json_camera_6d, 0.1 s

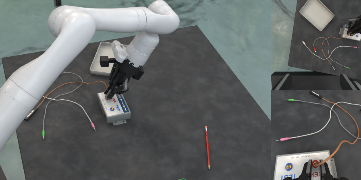R -80 3 1474, -52 71 48, -23 -66 72, 14. L -257 -289 1384, -4 74 67, 51 59 -63, 85. Camera 1903, 4 -74 -67
{"right": {"position": [-0.080, 0.003, 1.474], "rotation": [-0.822, -0.264, -0.505, -0.229, -0.658, 0.717], "gripper": 0.014}, "left": {"position": [-0.257, -0.289, 1.384], "rotation": [0.861, -0.317, 0.398, 0.507, 0.591, -0.627], "gripper": 0.085}}

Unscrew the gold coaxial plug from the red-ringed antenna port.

{"right": {"position": [-0.079, 0.005, 1.471], "rotation": [-0.844, -0.391, -0.366, -0.012, -0.669, 0.743], "gripper": 0.023}, "left": {"position": [-0.257, -0.289, 1.384], "rotation": [0.861, -0.317, 0.398, 0.507, 0.591, -0.627], "gripper": 0.085}}
